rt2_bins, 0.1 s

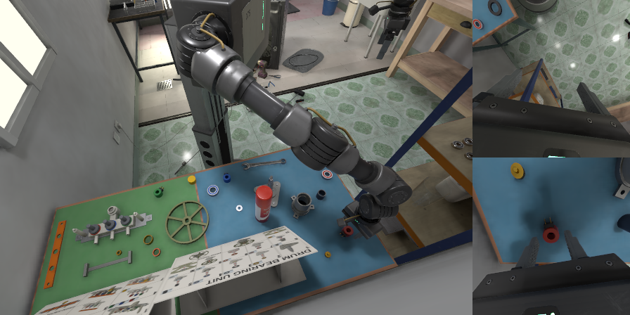R 628 -341 46, 0 0 -100, -78 63 0, 51. L 563 288 384, 0 0 -100, 0 100 0, 110. Base. Camera 385 -710 852, -27 52 -81, 92 38 -6

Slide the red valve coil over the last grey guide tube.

0 128 128 123 128 128 128 136 128 128 128 128 128 128 0 128 128 128
